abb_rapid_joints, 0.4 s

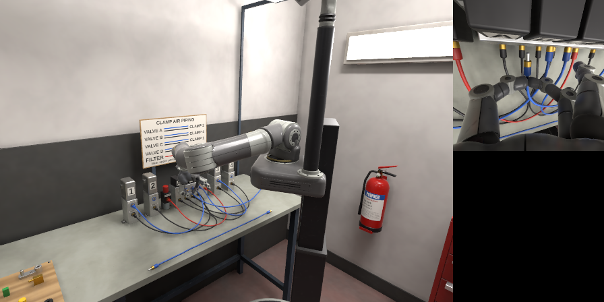R joints -54 96 -76 111 67 75 45, 541 -116 103, -3 -34 -94, -51 -80 30, 0, tips 0 -13 160, 30 95 177, 0 7 163, -30 94 177. Torso joints 989. Base. Camera -36 1106 720, 29 -92 -27, -95 -30 2
MoveAbsJ [-53.8,96.0,-75.9,111.2,67.3,74.8,45.2], vmax, fine, tool0;
g_MoveTo 0.0;
Set_thumb [0.0,-12.9,159.9];
Set_index [30.3,94.7,176.5];
Set_middle [0.0,7.4,162.9];
Set_ring [-30.3,94.2,176.5];
Set_torso [989.1];
Set_base [0.0,0.0,0.0];

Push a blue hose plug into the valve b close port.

MoveAbsJ [-49.1,94.2,-75.7,105.7,59.2,79.9,47.2], vmax, fine, tool0;
Set_thumb [0.0,0.5,151.5];
Set_index [30.3,94.6,176.6];
Set_middle [0.0,-13.1,148.3];
Set_ring [-30.3,94.1,176.6];
